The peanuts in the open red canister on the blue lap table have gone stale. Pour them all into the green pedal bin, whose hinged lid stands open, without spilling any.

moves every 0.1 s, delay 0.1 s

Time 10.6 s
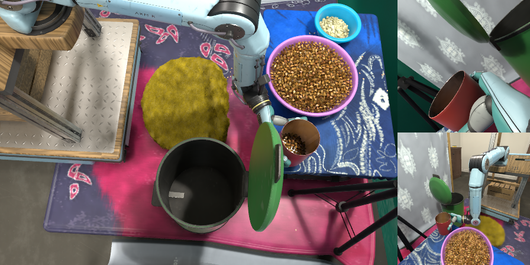C571 R571727323589511456456500410096t515474615i521615619m504616620r488614618l472614595e519636362

Rt500505502i500494503m500495503r500496503l500495503
Rt500505503i500496502m500494503r500496502l500495504
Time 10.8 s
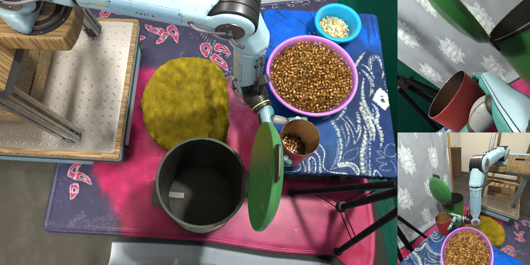C571 R571727323589511456456500410096t515475616i521612621m504613622r488610620l472609599e519636362

Rt500505503i500499500m500495502r500495501l500493504
Rt500504503m500495502r500494500
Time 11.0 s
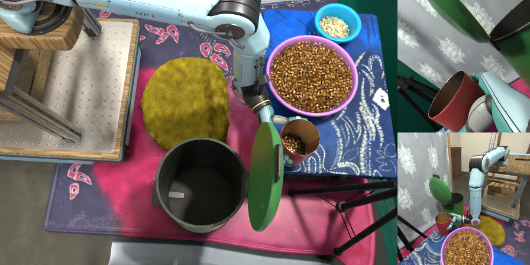C571 R571727323589511456456500410096t515479618i521610622m504608624r488607621l472604602e519636361

Rt500503502m500495501r500495500l500499501
Rt500506503i500502499m500496500r500500501l500505497
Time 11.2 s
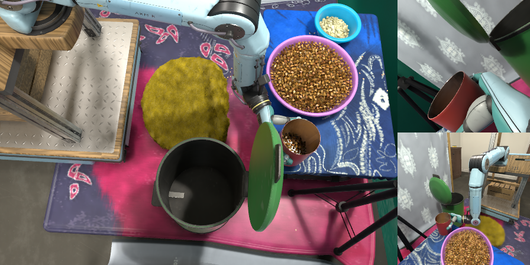C571 R571727323589511456456500410096t515481619i521609622m504606625r488605621l472602603e519636362

Rt500504502m500496500r500501500
Rt500501500m500500499
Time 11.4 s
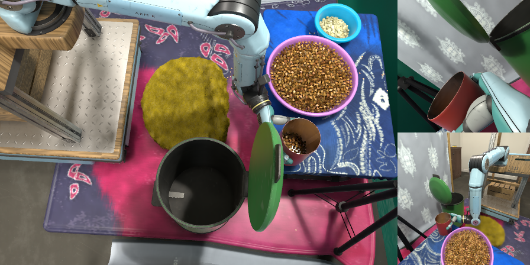C571 R571727323589511456456500410096t515483621i521611621m504603625r488605622l472604602e519636362

Rt501511503i500496502m500497501r500498500
Rt501523505i500490503m500493501r500495501
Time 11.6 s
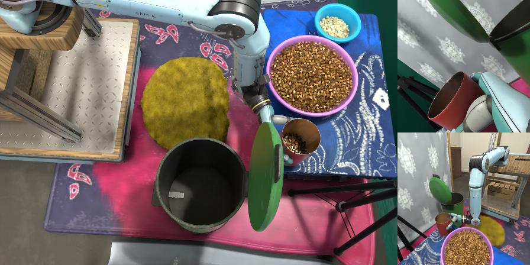C571 R571727323589511456456500410096t515483621i521611621m504604625r488605621l472606601e519636362

Rt501530505i500486504m500490501r500494501l500499501
Rt500526504m500488501r500492502
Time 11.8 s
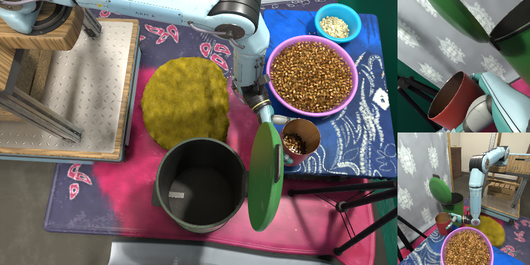C571 R571727323589511456456500410096t515487622i521608622m504604625r488605621l472607601e519636362

Rt499525503
Rm500487501l500498501
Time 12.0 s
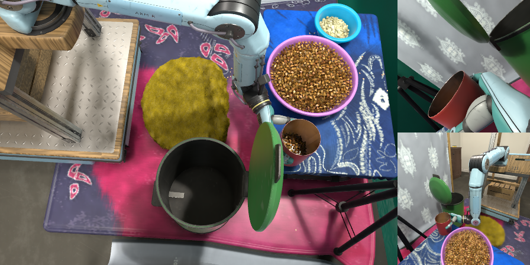C571 R571727323589511456456500410096t516489623i521606623m504604625r487605621l472606601e519636362

Rt498524503l500498501
Ri500489503
R500501500t497523503r501492502l500501499
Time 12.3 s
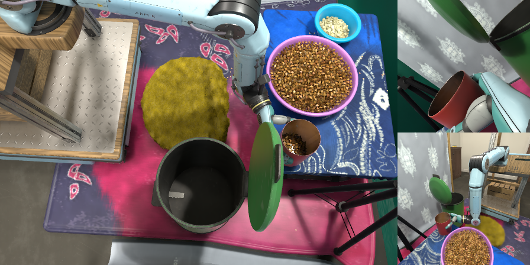C571 R571727323589511456456500410096t517490623i521607622m504604625r487605621l472604602e519636362

R500497501
R499489503
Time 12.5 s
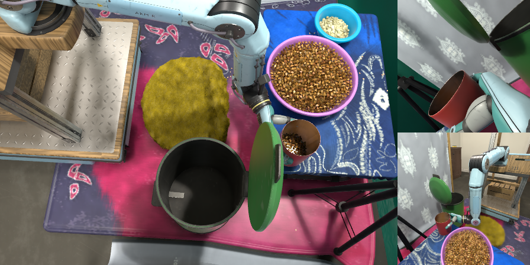C571 R571727323589511456456500410096t516490623i520608622m504605625r487606621l472604602e519636362

R497479506t496523503m501486501l500501499
R494474511
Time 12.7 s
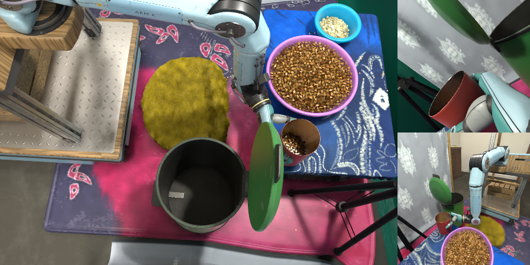C571 R570724324589511456456500410096t515490623i520608622m503605625r487606621l472605601e520633362

R490473516
R490478518
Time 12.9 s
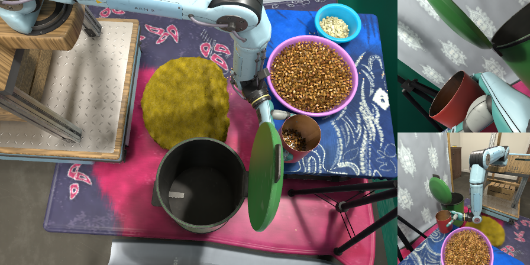C571 R569720326589511456456500410096t514490623i520608622m504605625r487606621l472605601e520628362

R491484516
R494492511
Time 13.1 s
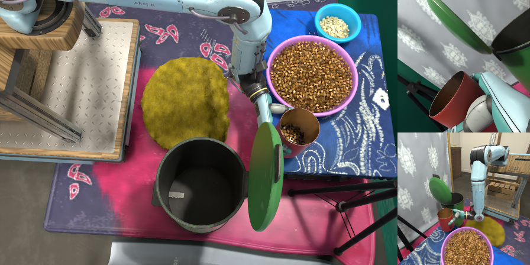C571 R567717328589511456456500410096t514490623i520608622m504605625r487606621l472606601e520626363

Rt499522503m501485501
hold
